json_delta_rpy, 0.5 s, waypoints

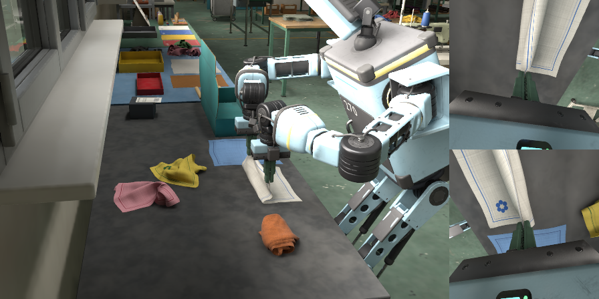R 473 -31 79, 1 1 -100, 100 -1 1, 3. L 466 177 80, -1 0 -100, -100 1 1, 2. Base. Camera 837 1381 710, -17 -90 -40, -98 18 2

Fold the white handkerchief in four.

{"right": {"position": {"x": 49.6, "y": -0.8, "z": -5.4}, "rotation": {"roll": 0.0, "pitch": -0.2, "yaw": 0.0}, "grip": 0.03}, "left": {"position": {"x": 51.7, "y": 0.0, "z": -5.1}, "rotation": {"roll": 0.1, "pitch": -0.3, "yaw": 0.0}}, "base": {"forward": 0.0, "left": -0.1, "turn_left": 0.0}}
